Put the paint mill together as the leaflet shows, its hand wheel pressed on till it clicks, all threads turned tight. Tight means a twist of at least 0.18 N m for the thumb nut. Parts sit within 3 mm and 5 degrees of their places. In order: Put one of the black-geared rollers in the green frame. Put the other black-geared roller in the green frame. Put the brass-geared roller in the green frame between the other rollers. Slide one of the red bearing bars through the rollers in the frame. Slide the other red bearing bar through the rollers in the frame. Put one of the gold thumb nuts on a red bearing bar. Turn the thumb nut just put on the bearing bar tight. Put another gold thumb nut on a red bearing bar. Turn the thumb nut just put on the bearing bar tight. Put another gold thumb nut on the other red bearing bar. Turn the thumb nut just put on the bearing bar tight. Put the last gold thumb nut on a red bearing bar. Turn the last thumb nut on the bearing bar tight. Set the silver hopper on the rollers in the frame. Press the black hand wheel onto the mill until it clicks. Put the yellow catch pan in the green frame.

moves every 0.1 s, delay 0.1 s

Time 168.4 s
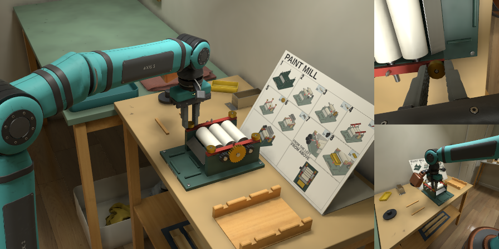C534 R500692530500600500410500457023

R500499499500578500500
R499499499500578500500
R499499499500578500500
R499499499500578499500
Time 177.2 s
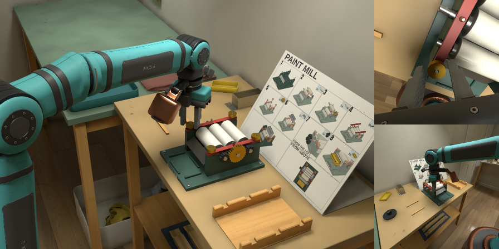C534 R500693530500600500590499456035

R499498499
R499498499501496500505
R500498499501477500500
R500498499500455500505
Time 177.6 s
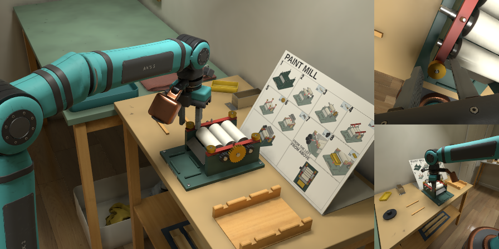C534 R500692530500600500590500457040

R500498499500436500500
R499499499500427500505
R499499499500423500500
R499499499500422500500
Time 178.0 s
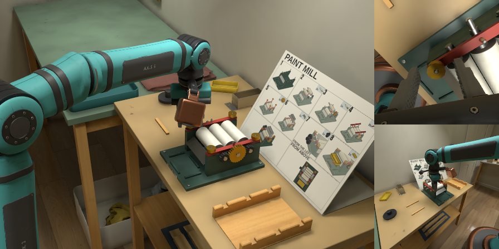C534 R500692530500600500598500518050

R499498499500422500500
R499498499500422500500
R499498499500422499500
R499499499501422499503
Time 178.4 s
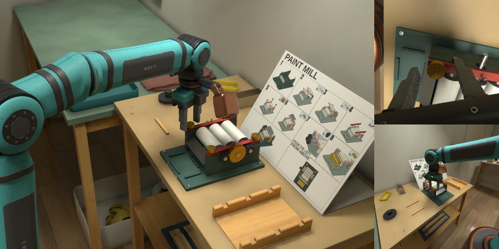C534 R500692530499600500555501584050

R499499499501422500500
R499499499501422500500
R500498498500422500500
R500498499500422500500
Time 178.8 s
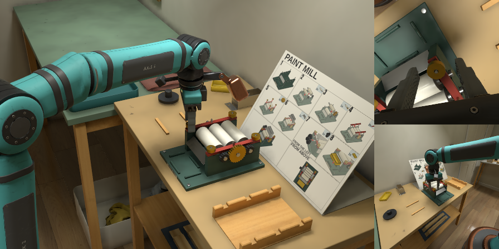C534 R500692530500600500467500594053

R500498498500422500500
R499499499501422500500
R499499499501422500500
R499499499501422500500
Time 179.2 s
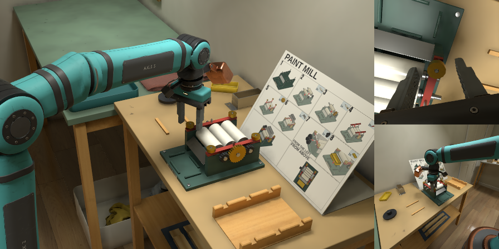C534 R500692530500600500409500541053

R499498499500422500500
R500498499500422500500
R500498499500422500500
R500499498500424501500
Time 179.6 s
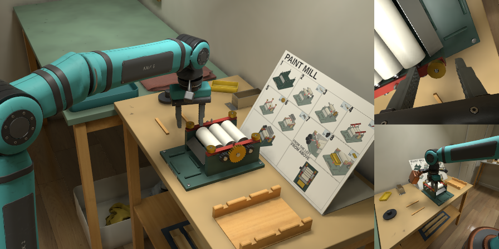C534 R500692530501600500404501471053

R499499498500433501500
R499499499500445501460
R499499499500463500460
R499498499500479500460
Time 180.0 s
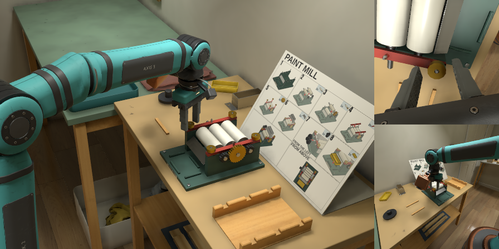C534 R500692530500600500449500414024

R499498499500491500476
R500498499500501500500
R500499499500523500500
R500499499500546500500
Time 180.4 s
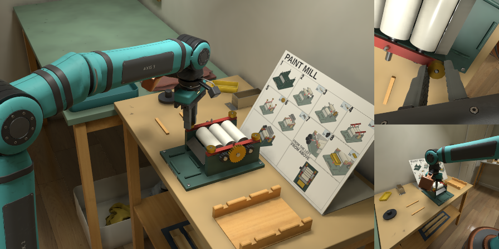C534 R500692530500600500452500413023

R500499499500565500500
R499499499500574500500
R499499499500578500500
R499499499500579500500
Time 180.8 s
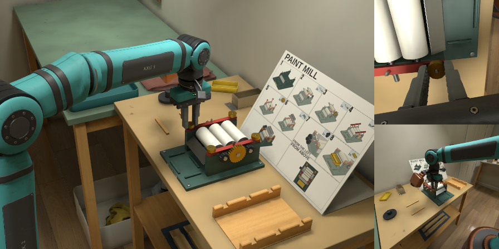C534 R500692530500600500411500455023

R499499499500579500500
R500499499500579500500
R500499499500579500500
R500499499500579500500
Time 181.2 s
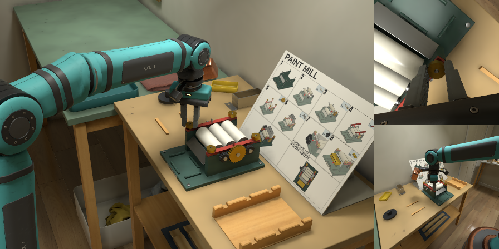C534 R500692530500600500406500535023

R500499499500579500500
R499499499500579500500
R499499499500579500500
R499499499500579500500
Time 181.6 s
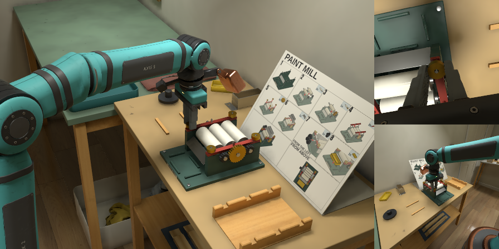C534 R500693530500600500472500596023

R499499499500580500500
R500499499500580500500
R500499499500580500500
R500499499500579500500
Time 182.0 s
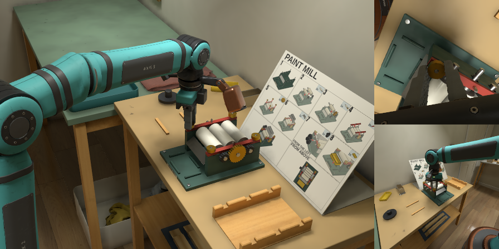C534 R500693530500600500552500585023

R500499499500577500500
R500499499500568500500
R499499499500556500500
R499499499500538500500
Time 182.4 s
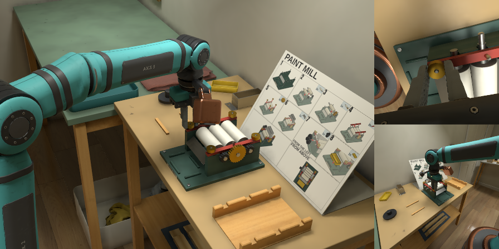C534 R500693530500600500594500535023

hold
hold
hold
hold
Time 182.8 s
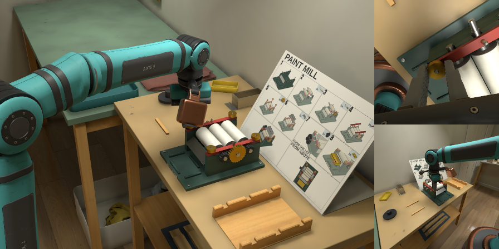C534 R500693530500600500599500512024

hold
R500499499500501500514
hold
hold
R499498499500501500500
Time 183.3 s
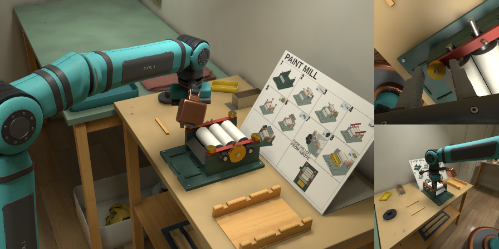C534 R500693530500600500599500511038

R499496499
R499488499
R501478501500498499505
R506470509501489496500
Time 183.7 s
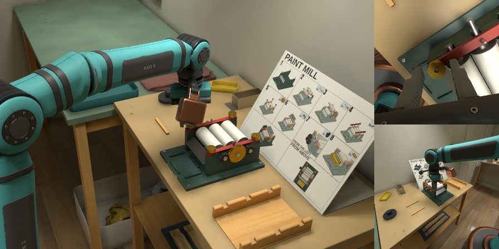C534 R500691530500600500599500510039

R513468519501479492508
R522478533500469488500
R530489544499463486503
R535501553499459484500
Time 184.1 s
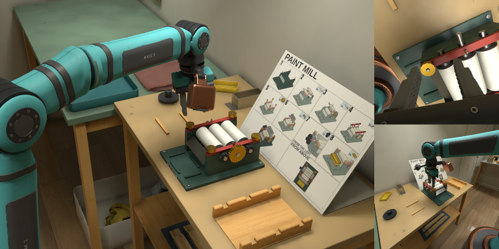C534 R506683538510600501593491535050

R538508558498458483504
R539511559497457482500
R540512561496457481504
R540512561494458481500
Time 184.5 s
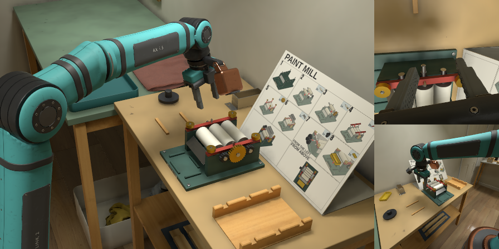C534 R516686553523597505571480568058

R540512561493458480504
R539512561492459480500
R539512561491459479503
R539512560490460479500
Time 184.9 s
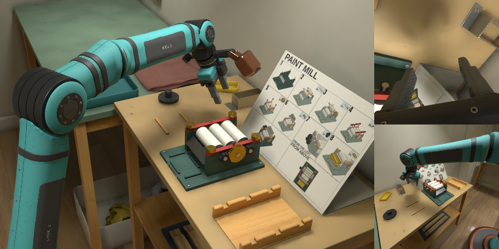C534 R529690574540591512525477594065

R539512560489460478500
R537514559488461478500
R535515555488463478504
R528518545490468480500
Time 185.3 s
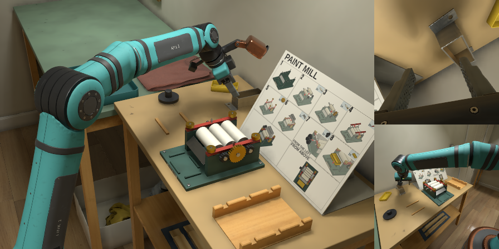C534 R541695592552583520481489598069

R520519532492475484500
R511514518495484489500
R505508508
hold
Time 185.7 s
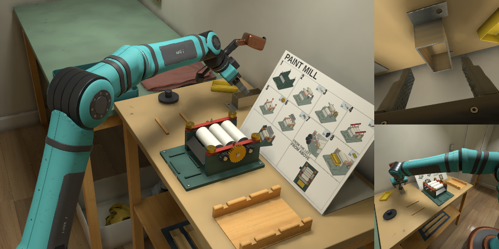C534 R546699600558577526460500592069

hold
hold
hold
R505505501
R511513504500500500497
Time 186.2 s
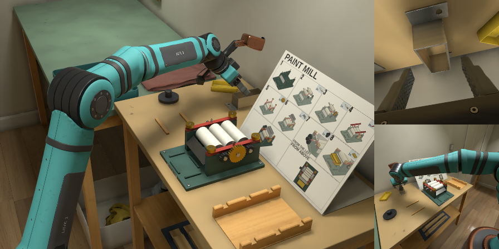C534 R546700601559576526459500591069

R517520506
R519523507501500500494
R517521506
R514518505
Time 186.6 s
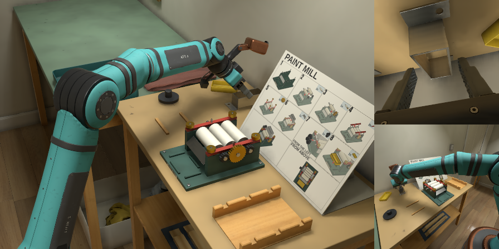C534 R550705602559577526459500591061

R510512504500500500500
hold
hold
hold
